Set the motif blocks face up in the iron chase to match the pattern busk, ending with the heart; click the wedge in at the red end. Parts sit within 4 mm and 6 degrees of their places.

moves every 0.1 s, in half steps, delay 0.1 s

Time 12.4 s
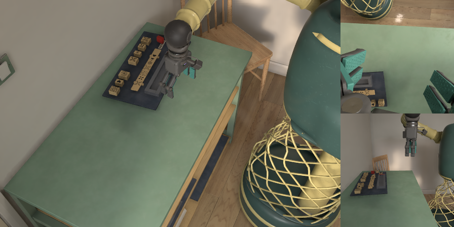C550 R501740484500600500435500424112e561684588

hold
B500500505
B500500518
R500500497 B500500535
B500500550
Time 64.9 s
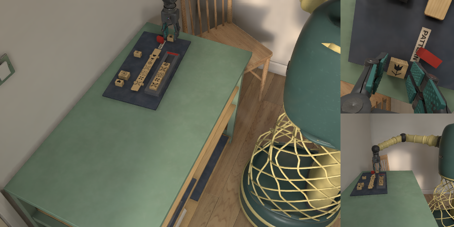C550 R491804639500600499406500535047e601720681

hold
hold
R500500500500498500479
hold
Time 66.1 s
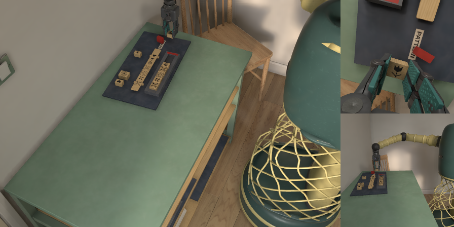C550 R491797638499600500411500545034e601717681

R497478462500570500500
R497488459500576500500
R498496458498578499500
R498498458500578500500
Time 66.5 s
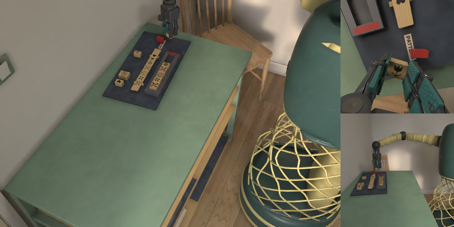C550 R491793629500600500451500587034e598713678

R497500459500578500500
R497500459500578500500e483496489
R497498459500578500500
R498498460500578500500
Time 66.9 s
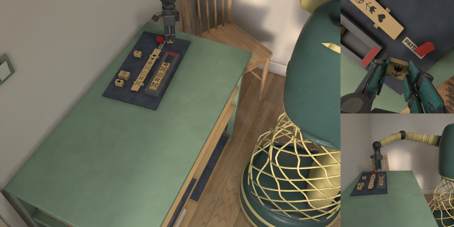C550 R490793620500600500507500600034e594711675

R499498459499578502500
R498498458499578502500
R498500458500578500500e478494486
R498500460498578499500
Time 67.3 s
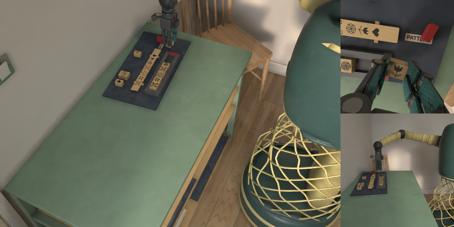C550 R490793612499600500555501583034e591708673

R498500460500578500500
R498498460500578500500
R498498458500578500500
R498500458500578500500
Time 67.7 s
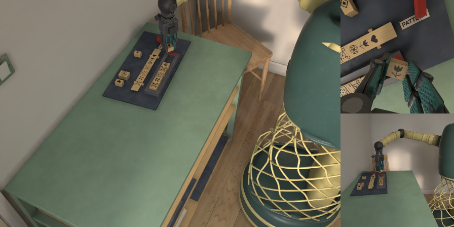C550 R490793603500600500595500532034e585705669

R498500460500578500500
R498500460500574500500e481492482
R499506466499564502500
R498518473499548502500
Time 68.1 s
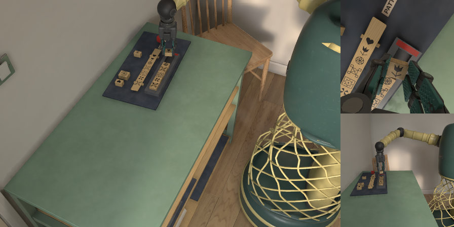C550 R489794595500600500598500479034e581703665

R498524483498530499500
R501526493498514499500
R501520498500504500500
hold
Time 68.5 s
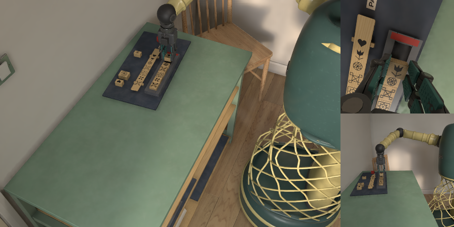C550 R489799593500600500594500466034e579704663

hold
hold
R499500502500502500500
R496504502
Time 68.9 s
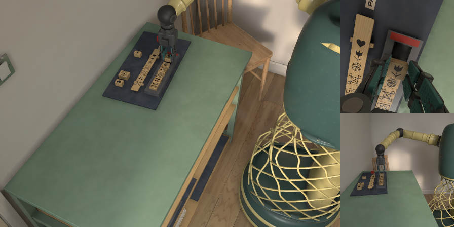C550 R489799593500600500594500466034e579704663

R497506500500502500500
R498508499
R500508500
R500508500
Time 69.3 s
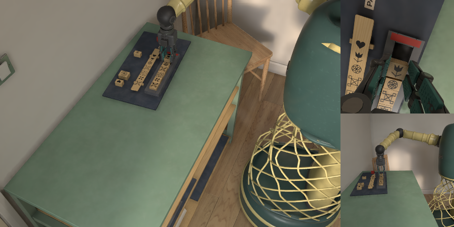C550 R489801593500600500593500464034e578705663

R500508500
R500512500
R500512500
R500508500
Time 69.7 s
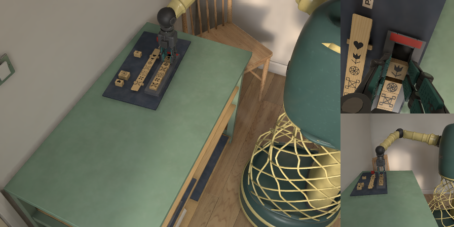C550 R489803593500600500593500464034e578706663

R500504500
hold
hold
R498500499500500500515
R498500499500500500513
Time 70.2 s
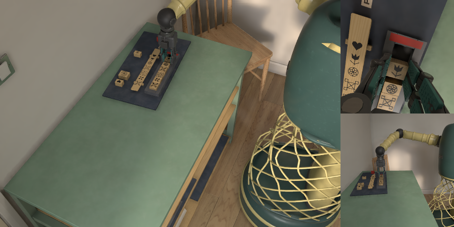C550 R489803593500600500593500464034e578706663

hold
R501500498
hold
hold
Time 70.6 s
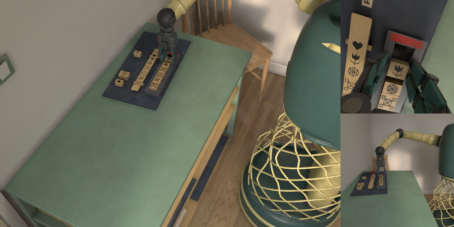C550 R489803593500600500593500464047e578707663

hold
R498488499
R495476496
R481464488
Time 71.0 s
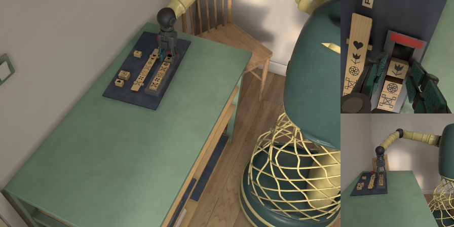C550 R488802593500600500593500464047e578706663

R463460476
R440470460e450496453
R420486447e433508437
R409498441e426514426
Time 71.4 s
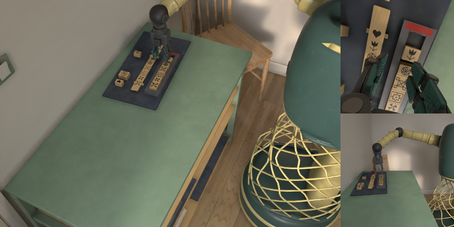C550 R479795587500600500593500464047e572704657

R404500437e427520422
R404502437
R404500437
R404502437502500501500
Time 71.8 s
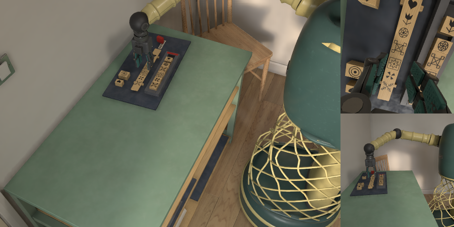C550 R456795572501600499593499464047e553709636

R404500437
R406502439
R412502444
R433510455
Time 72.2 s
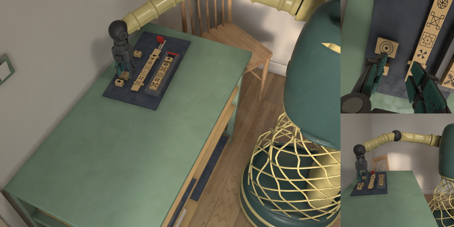C550 R436795559502600500594498465047e540715613

R454518469
R474522485
R491520495
R499512502
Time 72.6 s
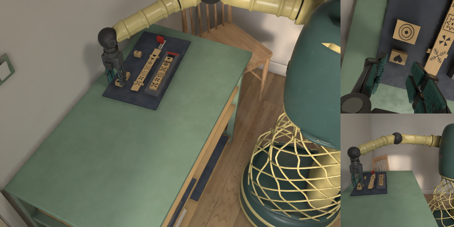C550 R429799554501600500593499464047e536720603

hold
hold
hold
R499506502
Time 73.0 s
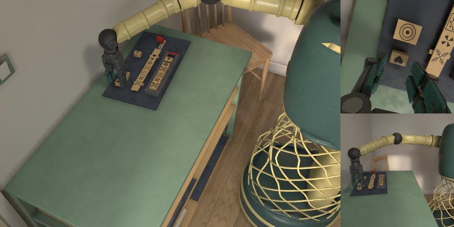C550 R429800554500600500594500465047e536720604

R500514503499498502500
R500522503
R500524503
R500520500
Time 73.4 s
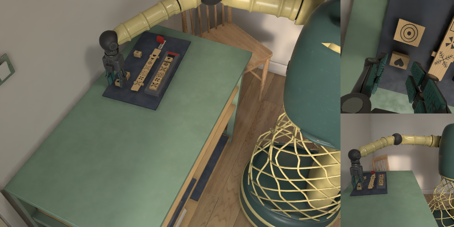C550 R429803555500600500594500465047e536722604

R501512498
R500504500
R500500500
hold
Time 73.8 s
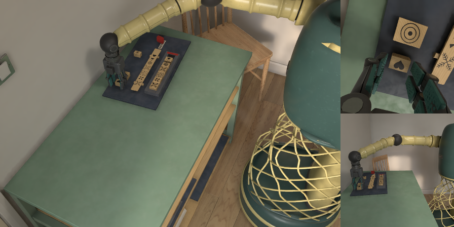C550 R429806555500600500594500465047e536723604

hold
R500498500500500500478
hold
hold
hold
